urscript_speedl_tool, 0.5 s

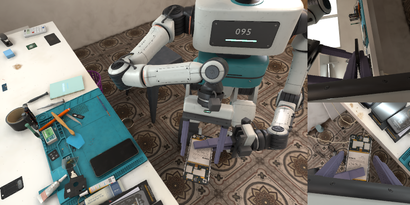R 96 567 299, -14 88 -45, -96 0 29, 89. L 96 589 339, -100 0 -8, 0 100 0, 8. Camera 640, -6 73 68, 100 8 0

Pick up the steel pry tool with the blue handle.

speedl(in_tool([0.003, 0.082, -0.069, 0.08, 0.06, -0.09]), a=5) # right
rq_move(78) # right
speedl(in_tool([0.000, 0.000, 0.000, 0.00, 0.00, 0.00]), a=5) # left
rq_move(255) # left
